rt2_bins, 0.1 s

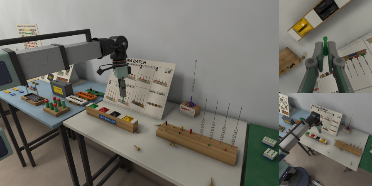R 195 670 156, 9 -4 -100, -81 58 -10, 7. Base. Camera 665 128 476, -52 75 -41, 83 56 -2

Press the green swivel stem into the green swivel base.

0 107 124 128 127 132 147 255 128 128 128
